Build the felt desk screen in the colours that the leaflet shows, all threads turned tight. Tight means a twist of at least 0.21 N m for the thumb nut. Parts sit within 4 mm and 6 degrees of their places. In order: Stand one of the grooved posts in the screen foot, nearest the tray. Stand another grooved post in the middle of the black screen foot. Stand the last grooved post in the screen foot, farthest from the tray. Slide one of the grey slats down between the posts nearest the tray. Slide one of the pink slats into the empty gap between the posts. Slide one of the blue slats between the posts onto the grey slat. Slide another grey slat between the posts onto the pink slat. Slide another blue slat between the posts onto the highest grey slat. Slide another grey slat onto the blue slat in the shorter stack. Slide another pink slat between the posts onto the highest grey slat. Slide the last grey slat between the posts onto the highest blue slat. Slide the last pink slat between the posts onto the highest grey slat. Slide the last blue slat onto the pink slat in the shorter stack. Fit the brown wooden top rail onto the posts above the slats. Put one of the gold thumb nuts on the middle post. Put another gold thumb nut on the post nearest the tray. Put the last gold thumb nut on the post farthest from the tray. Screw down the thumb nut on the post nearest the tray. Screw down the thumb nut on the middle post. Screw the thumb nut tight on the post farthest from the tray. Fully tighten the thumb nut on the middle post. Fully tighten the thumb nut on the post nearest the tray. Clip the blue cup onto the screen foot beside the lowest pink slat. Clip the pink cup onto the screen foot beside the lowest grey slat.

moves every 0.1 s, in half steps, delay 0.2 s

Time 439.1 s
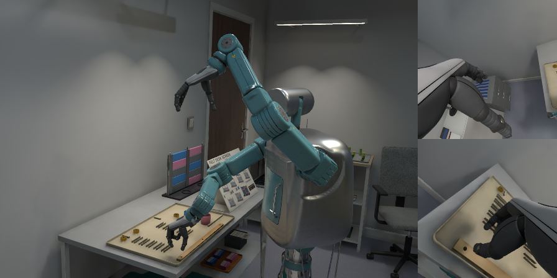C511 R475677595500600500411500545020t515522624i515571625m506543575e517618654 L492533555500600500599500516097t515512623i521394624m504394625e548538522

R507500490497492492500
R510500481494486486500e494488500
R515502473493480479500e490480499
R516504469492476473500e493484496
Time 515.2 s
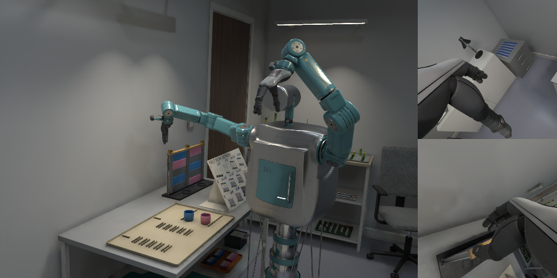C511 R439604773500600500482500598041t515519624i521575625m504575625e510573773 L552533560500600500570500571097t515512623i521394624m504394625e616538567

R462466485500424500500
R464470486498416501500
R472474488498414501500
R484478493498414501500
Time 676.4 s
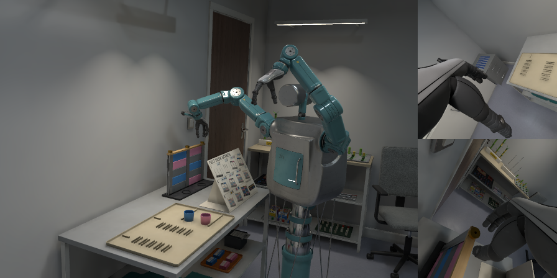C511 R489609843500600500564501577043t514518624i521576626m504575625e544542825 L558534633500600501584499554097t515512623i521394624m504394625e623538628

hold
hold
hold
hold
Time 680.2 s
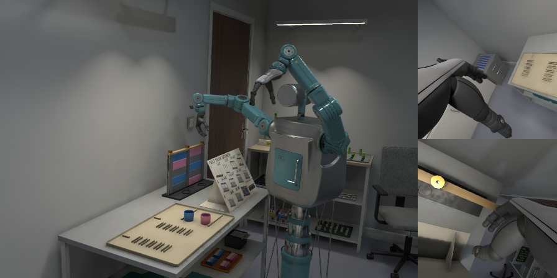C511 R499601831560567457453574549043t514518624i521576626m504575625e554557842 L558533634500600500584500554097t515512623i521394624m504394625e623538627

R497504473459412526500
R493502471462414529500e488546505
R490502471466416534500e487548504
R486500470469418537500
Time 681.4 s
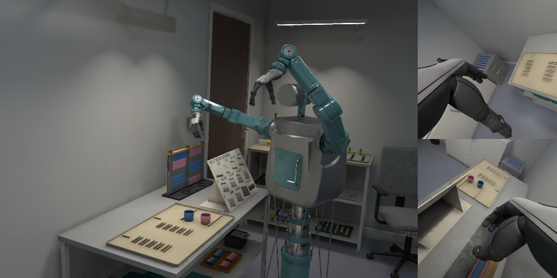C511 R489601813525597505473512404043t514518624i521576626m504575625e545578841 L558533634500600500584500554097t515512623i521394624m504394625e623538627

R485488478490466525500
R488488481492472521500
R491492487495480515500
R495494491495488510500
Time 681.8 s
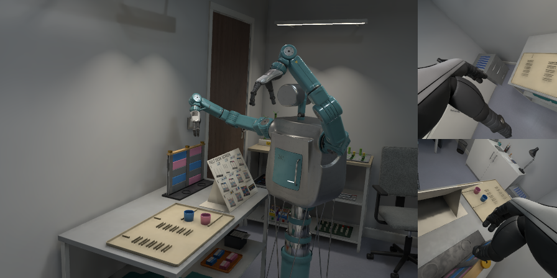C511 R485598808505600502498502400043t514518624i521576626m504575625e542581839 L558533634500600500584500554097t515512623i521394624m504394625e623538627

R496498496498494504500
R499500499
hold
R500500500500500500500
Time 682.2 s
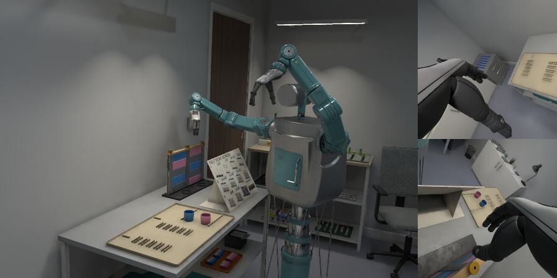C511 R484597807500600500504500400043t514518624i521576626m504575625e541582838 L558533634500600500584500554097t515512623i521394624m504394625e623538627

hold
R499504501
R491514505
R480526510
R464542520
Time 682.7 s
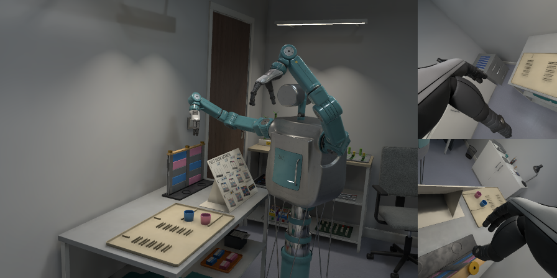C511 R484599808500600500504500400043t514518624i521576626m504575625e541582838 L558533634500600500584500554097t515512623i521394624m504394625e623538627

R452550528
R448546529
R455536522
R475532512
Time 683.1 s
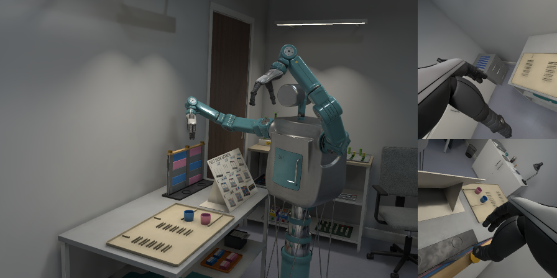C511 R476607812500600500504500400043t514518624i521576626m504575625e534586831 L558533634500600500584500554097t515512623i521394624m504394625e623538627

R491526505501500501500
R499514501
hold
hold
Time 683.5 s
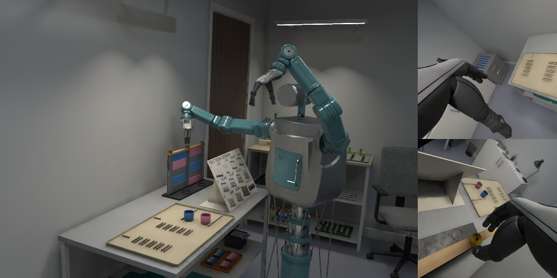C511 R471613814500600500504500400043t514518624i521576626m504575625e531588828 L558533634500600500584500554097t515512623i521394624m504394625e623538627

R500502500500506500500t501501501i500497500m500499501
R501504501500512500500t501503500i500497499m500500501
R501508501500522500500t501513498i500490498m500496499
R500512500500532500500t500501500i500498500m500499500
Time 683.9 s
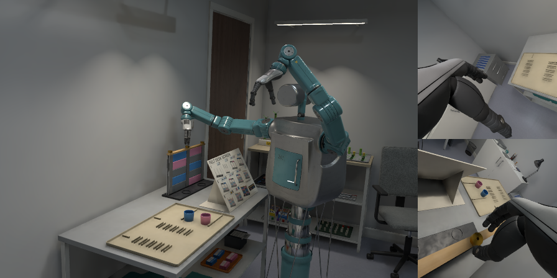C511 R471614814500600500501500400041t515518624i521574626m504575625e533588830 L558533634500600500584500554097t515512623i521394624m504394625e623538627

R500514500499540501500t501509499i500494499m500496499
R500514500499542501500t500496501i500504501m500500501
R500512497500540500500e552418536
R500512497500536500500
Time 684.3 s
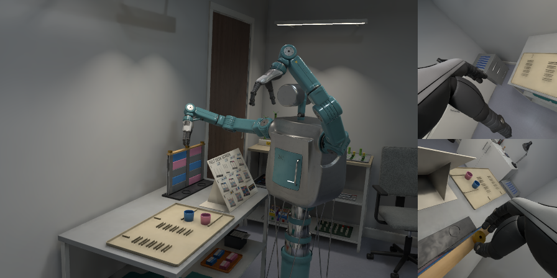C511 R471616814500600500477500403030t516525624i521568625m504572625e544580840 L558533634500600500584500554097t515512623i521394624m504394625e623538627

R500510500499528501500
R499508501499518501500
R499504501499508501500
hold
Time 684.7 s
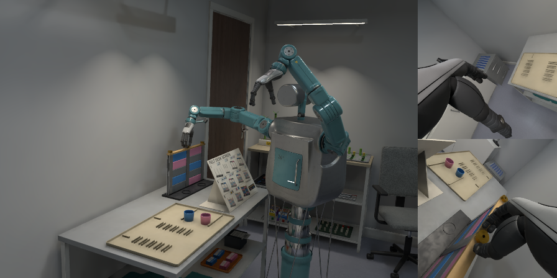C511 R471619814500600501455501411036t515522624i521572625m504573626e550570843 L558533634500600500584500554097t515512623i521394624m504394625e623538627

R500498500500500500500
hold
hold
Rt500503500i500497500m500496500
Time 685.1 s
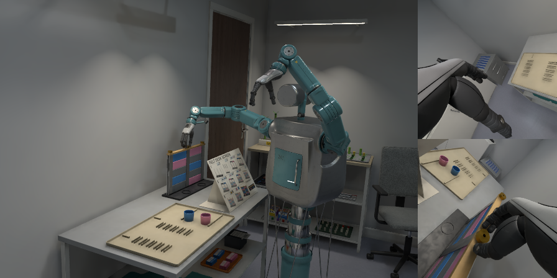C511 R471619814500600500453500412036t515522624i521572625m504573626e550570844 L558533634500600500584500554097t515512623i521394624m504394625e623538627

Rt500509500i500491500m500491500
Rt500503500i500497500m500498500
Rt501513497i500492498m500496498
Rt500502500i500496500m500495500
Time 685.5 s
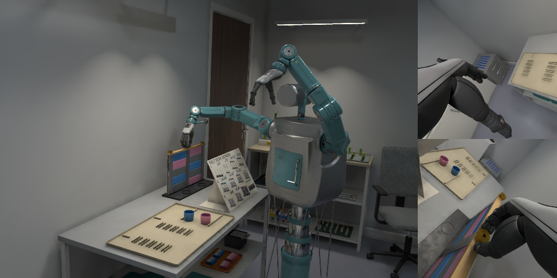C511 R471619814500600500453500412024t515527624i521567626m504567626e550570844 L558533634500600500584500554097t515512623i521394624m504394625e623538627

Rt499500500i500498500m500495500
Ri500501500m500501500
Rt501512497i500493498m500498498
Rt502524492i499486495m500495497
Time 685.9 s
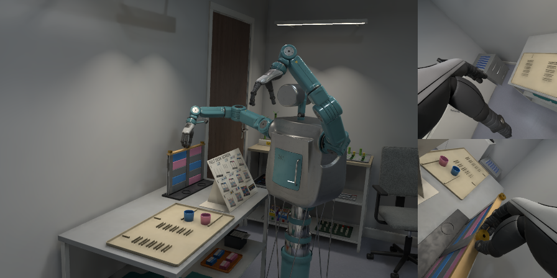C511 R471619814500600500453500412023t515527624i521566625m504565625e550570844 L558533634500600500584500554097t515512623i521394624m504394625e623538627

Rt502522493m500493498
R500500500500504500500t502521493i499485495m501492497
R499500501500520500500
R499500501500536500500t502522492i500485495m501492497
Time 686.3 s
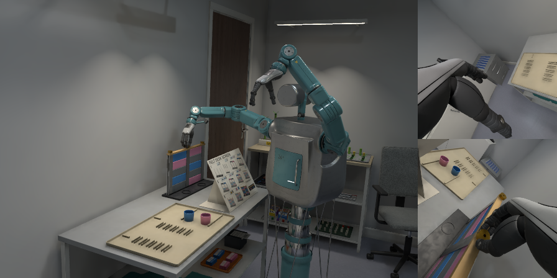C511 R472619814500600500452500412019t516531624i521564625m504565625e550569844 L558533634500600500584500554097t515512623i521394624m504394625e623538627

R500500500500546500500t502525490i499483494m500491497
R500500500500546500500t503528488i499482493m500490496
R500500500500528500500t503529488i499481493
R499500501500510500500
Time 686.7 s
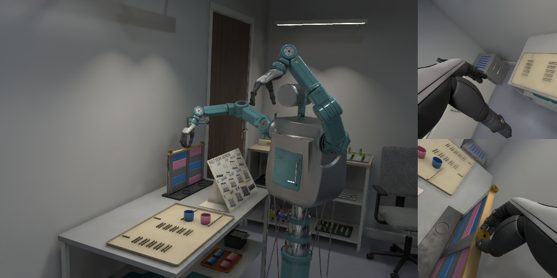C511 R472619814500600500427500432018t515531623i521564625m504565625e556561845 L558533634500600500584500554097t515512623i521394624m504394625e623538627

Rt504528488
hold
R499500501500502500500
R499500501500514500500
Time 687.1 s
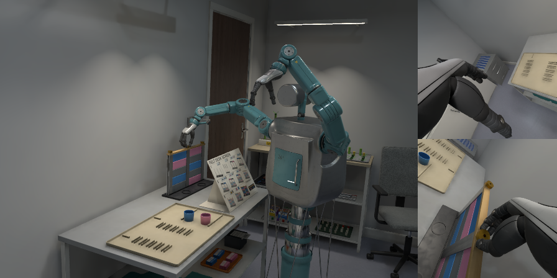C511 R472619814500600500426500433018t515531624i522563625m504565625e557560845 L558533634500600500584500554097t515512623i521394624m504394625e623538627

R500500500500526500500
R500500500500532500500
R499500501500532500500t506528488m500489496
R499500501500520500500
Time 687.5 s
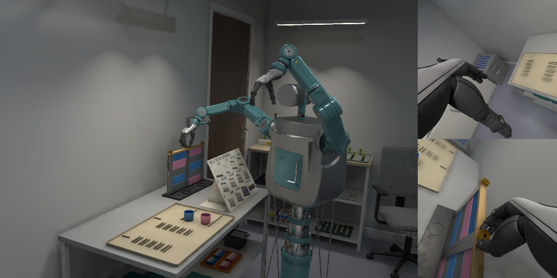C511 R472619814500600500416500445018t513531623i523563625m504565625e558555844 L558533634500600500584500554097t515512623i521394624m504394625e623538627

hold
Rt509528488m501489496
hold
R499500501500502500500
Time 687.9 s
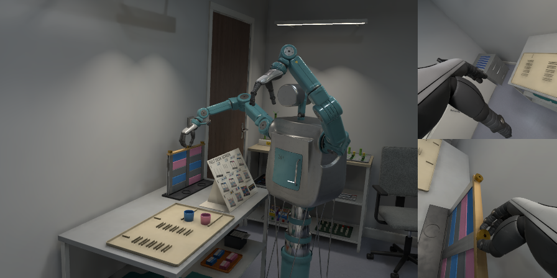C511 R472619814500600500412500453017t513531623i523563625m503564625e559552842 L558533634500600500584500554097t515512623i521394624m504394625e623538627

R499500501500514500500e499472484
R499500501501528499500
R499500501501534499500
R499500501500532500500
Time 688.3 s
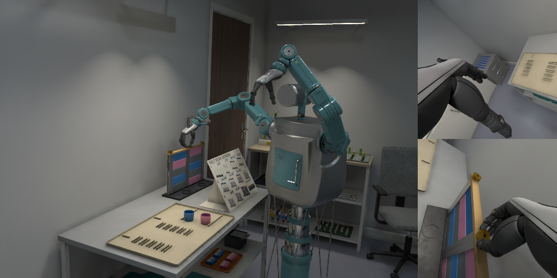C511 R472619814500600500407500464017t514531623i523563625m503564625e559547839 L558533634500600500584500554097t515512623i521394624m504394625e623538627

R499500501500520500500t509527489i497482493m501491496
hold
hold
R500500503500516500500
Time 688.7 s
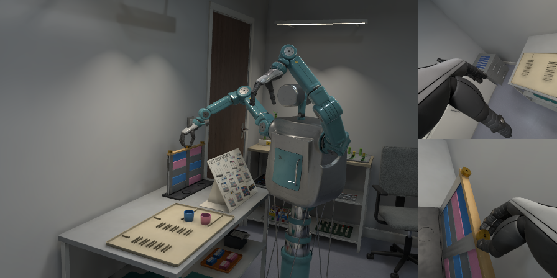C511 R472619813500600500403500475017t514531623i523563625m504564625e558540834 L558533634500600500584500554097t515512623i521394624m504394625e623538627

R500500503501530501500
R499500501501534501500
R498500504500532500500
R498500504500522500500
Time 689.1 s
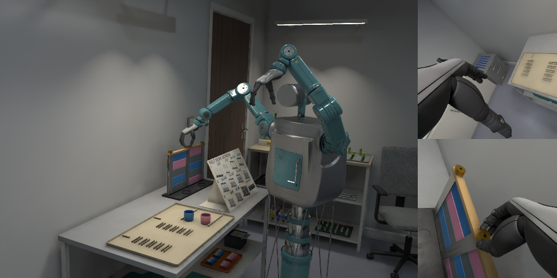C511 R472619813500600500400500491017t514531623i522563625m504565625e555532825 L558533634500600500584500554097t515512623i521394624m504394625e623538627

Rt510527488
hold
hold
R498500504501520499500t511528488
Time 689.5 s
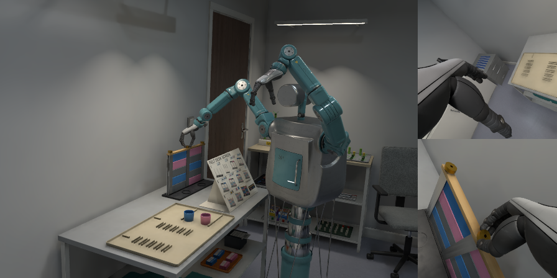C511 R471619813499600500400499499017t514531623i522563625m504565625e554528819 L558533634500600500584500554097t515512623i521394624m504394625e623538627

R498500504500534500500e478470428
R498500504500528500500t512529488i497481493m501489496
hold
hold
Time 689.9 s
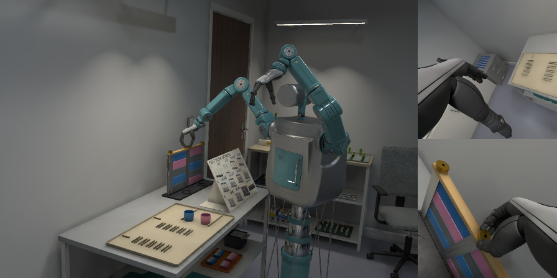C511 R471619813499600500401499514018t514531623i522562625m504565625e551525810 L558533633500600500584500554097t515512623i521394624m504394625e623538627

hold
R500500506501502499500t510522492i499487495m501492497
Rt504508498i499496499m500497499
Rt500499500i500501500m500501500
Rt500499500i499502500e504504513
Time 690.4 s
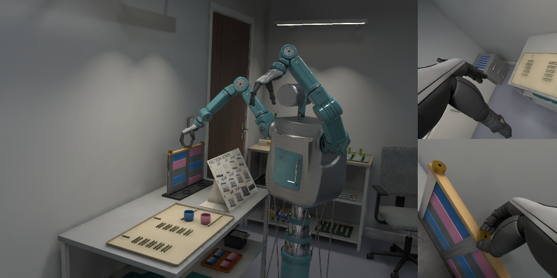C511 R471619813500600500401500514018t514530624i522562625m504565625e551525810 L558533634500600500584500554097t515512623i521394624m504394625e623538627

R501498507501498499500t500499500i499502500m500502500
R501498504500490500500t501499500i500502500m500503500
R501496504500478500500t501494500i500504500m500506500
R501498501500468500500t501492500i500507500
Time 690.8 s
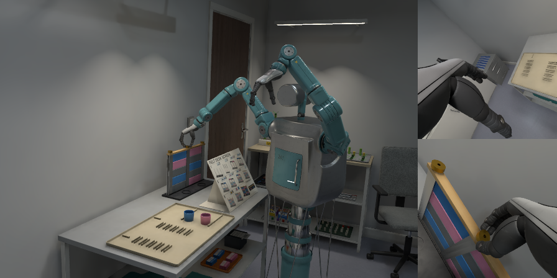C511 R471619813500600500401500513023t513528624i521566625m504567625e552526815 L558533634500600500584500554097t515512623i521394624m504394625e623538627

R500498500500458500500t501494500i499507500
R500500500500454500500i499503500
R500500500500452500500
R500502500501450499500i500499500
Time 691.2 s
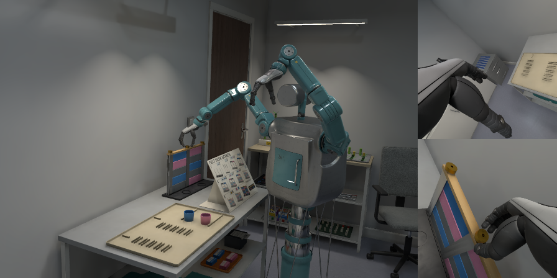C511 R471618814500600500401500484037t514521624i521573625m504572625e559540835 L558533634500600500584500554097t515512623i521394624m504394625e623538627

R500502500501444499500
R500500500500438500500
R500500500500430500500
R500500500500426500500
